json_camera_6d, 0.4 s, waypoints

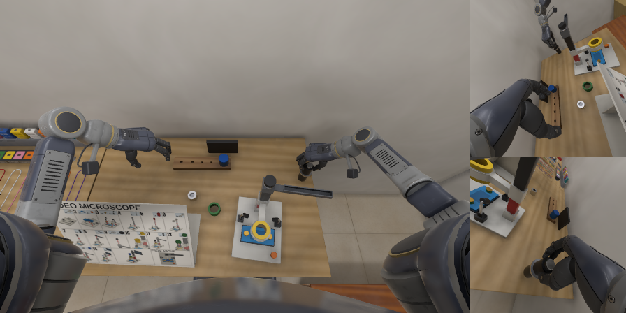R 287 42 811, 1 49 87, -96 -23 14, 28, tips 15 24 124, 24 67 125, 6 68 125, -9 41 58, -22 41 52. L -249 11 629, 0 49 87, -93 32 -18, 72, tips 15 -3 125, 24 -90 126, 6 -90 126, -10 -40 66, -22 -39 59. Base. Head 0 60. Camera 854, 0 -49 -87
{"right": {"position": [0.287, 0.042, 0.811], "rotation": [-0.265, 0.842, -0.471, -0.964, -0.228, 0.136], "gripper": 0.028, "thumb": [0.015, 0.024, 0.124], "index": [0.024, 0.067, 0.125], "middle": [0.006, 0.068, 0.125], "ring": [-0.009, 0.041, 0.058], "little": [-0.022, 0.041, 0.052]}, "left": {"position": [-0.249, 0.011, 0.629], "rotation": [0.364, 0.811, -0.458, -0.931, 0.317, -0.180], "gripper": 0.072, "thumb": [0.015, -0.003, 0.125], "index": [0.024, -0.090, 0.126], "middle": [0.006, -0.090, 0.126], "ring": [-0.010, -0.040, 0.066], "little": [-0.022, -0.039, 0.059]}, "base": [0.000, 0.000, 0.000], "head": [0.000, 1.052]}

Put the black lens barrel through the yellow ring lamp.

{"right": {"position": [0.276, 0.012, 0.730], "rotation": [-0.274, 0.840, -0.469, -0.962, -0.240, 0.132], "gripper": 0.014, "thumb": [0.017, 0.052, 0.115], "index": [0.022, 0.054, 0.121], "middle": [0.006, 0.054, 0.120], "ring": [-0.011, 0.042, 0.056], "little": [-0.021, 0.041, 0.052]}, "left": {"position": [-0.249, 0.011, 0.629], "rotation": [0.364, 0.811, -0.458, -0.931, 0.317, -0.180], "gripper": 0.073, "thumb": [0.015, -0.004, 0.125], "index": [0.024, -0.090, 0.126], "middle": [0.006, -0.091, 0.126], "ring": [-0.010, -0.040, 0.067], "little": [-0.021, -0.039, 0.059]}, "base": [0.000, 0.000, 0.000], "head": [0.002, 1.051]}
